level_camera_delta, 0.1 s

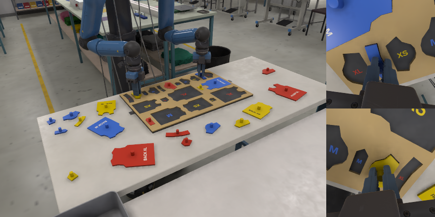R -156 600 1117, 0 100 0, -40 0 -91, 12. L 188 599 1306, 0 100 0, -99 0 11, 10. Base. Camera 630, -2 53 85, 100 4 0

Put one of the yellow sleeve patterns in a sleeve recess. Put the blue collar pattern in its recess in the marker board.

R500504500500500500488 L500504500500500500490 B500500500
